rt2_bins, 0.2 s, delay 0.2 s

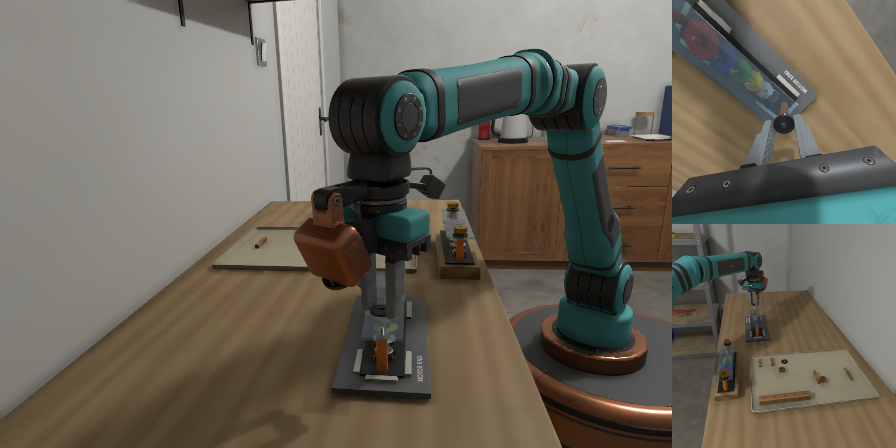R 764 546 908, -1 0 -100, -64 77 0, 28. Camera 871 1058 1160, -10 -96 -27, -99 12 -5

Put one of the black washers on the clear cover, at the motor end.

0 128 128 124 128 128 128 255
